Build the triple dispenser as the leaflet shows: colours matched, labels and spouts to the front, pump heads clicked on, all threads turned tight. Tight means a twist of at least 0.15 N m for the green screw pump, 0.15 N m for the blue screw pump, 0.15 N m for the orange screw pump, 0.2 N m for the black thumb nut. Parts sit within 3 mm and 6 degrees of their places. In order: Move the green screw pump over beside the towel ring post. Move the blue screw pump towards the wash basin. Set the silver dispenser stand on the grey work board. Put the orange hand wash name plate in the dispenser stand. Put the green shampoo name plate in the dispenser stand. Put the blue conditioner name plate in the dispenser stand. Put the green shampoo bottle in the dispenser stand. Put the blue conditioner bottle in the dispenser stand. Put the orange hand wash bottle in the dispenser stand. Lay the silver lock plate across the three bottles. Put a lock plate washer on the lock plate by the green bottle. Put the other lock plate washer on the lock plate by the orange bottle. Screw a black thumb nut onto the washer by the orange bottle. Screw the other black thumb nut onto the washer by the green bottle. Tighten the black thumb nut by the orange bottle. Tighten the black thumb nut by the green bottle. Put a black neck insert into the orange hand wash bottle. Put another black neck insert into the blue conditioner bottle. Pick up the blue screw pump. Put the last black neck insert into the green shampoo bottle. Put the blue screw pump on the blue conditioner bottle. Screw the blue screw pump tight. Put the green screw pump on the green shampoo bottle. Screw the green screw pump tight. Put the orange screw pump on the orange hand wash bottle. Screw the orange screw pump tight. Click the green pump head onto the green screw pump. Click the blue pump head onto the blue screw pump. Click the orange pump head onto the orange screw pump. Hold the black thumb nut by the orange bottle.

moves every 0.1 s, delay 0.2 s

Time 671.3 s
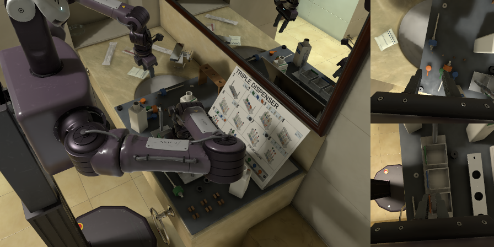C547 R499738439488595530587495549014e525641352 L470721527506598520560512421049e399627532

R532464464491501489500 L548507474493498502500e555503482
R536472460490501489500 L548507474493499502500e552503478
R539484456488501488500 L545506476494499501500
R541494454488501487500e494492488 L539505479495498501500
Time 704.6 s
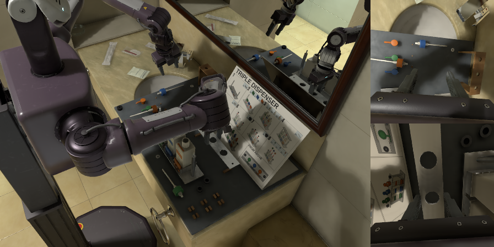C547 R534745455500600500413500450047e520642391 L490717529511595528586477546060e417619526

R454467497
R451471496
R452473496e497487501
R455475497e493480506
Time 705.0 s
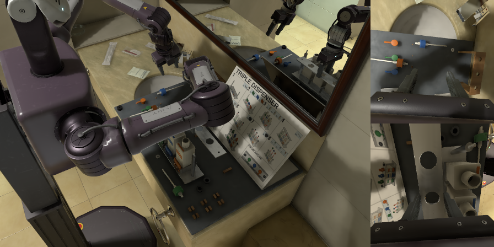C547 R517728454500600500413500450047e520631386 L489717529511595528586477546060e417619526

R463484497e492480507
R475498497e495494508
R486508498e499504506
R495513498
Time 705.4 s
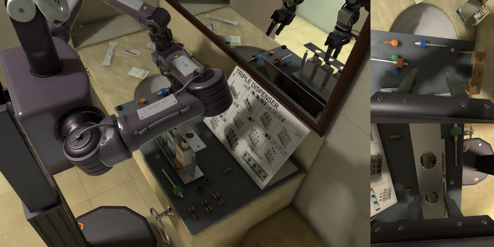C547 R500720453500600500413500450047e518623387 L489717529511595528586477546060e417619526

R499511498 L500499498
R499505499
hold
hold
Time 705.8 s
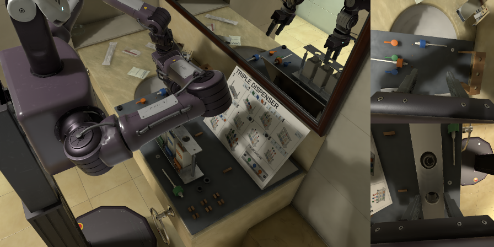C547 R498725453500600500413500450047e518626388 L490717529510595528586477546060e417619526

hold
R500500500
R500501500
R500502500
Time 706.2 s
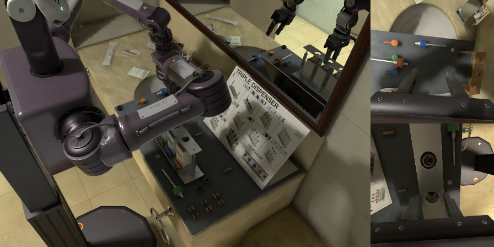C547 R497725453500600500413500450047e518626389 L489716529511595528586477546060e417619526

R500503499500501499500
R499504499
R499504498500500500500
hold
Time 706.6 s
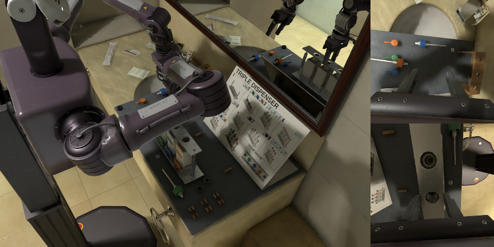C547 R497727454501600500413500451047e518627390 L489717529511595528586477546060e417619526

hold
R500499499
hold
R499500499
R499504498
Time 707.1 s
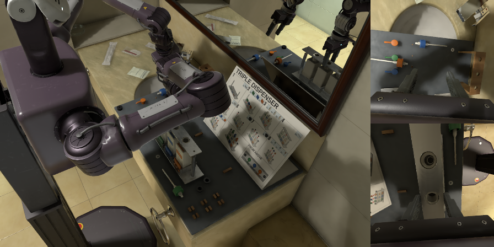C547 R497728454500600500413500450047e518627390 L489717529511595528586477546060e417619526

R499509498
R500512499
R500511499
R499506498
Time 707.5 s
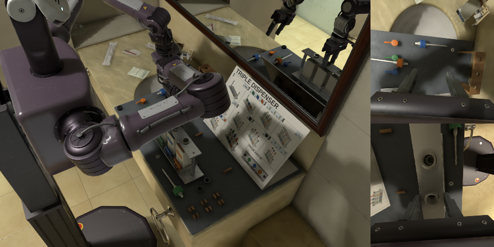C547 R497731454500600499413500450047e518629391 L489717529511595528586477546060e417619526

hold
hold
R500499499
R500499499500500500511
hold
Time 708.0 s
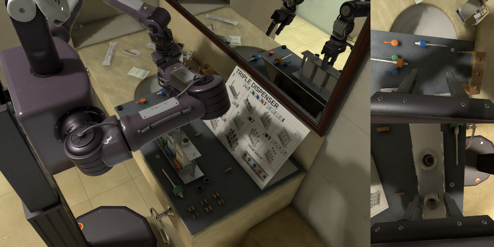C547 R497734454500600500413500450047e518631391 L489717529511595528586477546060e417619526

hold
hold
hold
hold
hold
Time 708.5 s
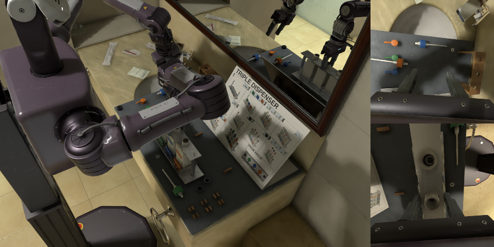C547 R497734454500600500413500450059e518631391 L489717529511595528586477546060e417619526

hold
R500491498 L503506503502504500460e505508501
R501481496 L508514509504510501460e508517503
R508475487500500498500 L514525517507519503460e510527505
R516475476500500496500 L519534523510526504500e513533504
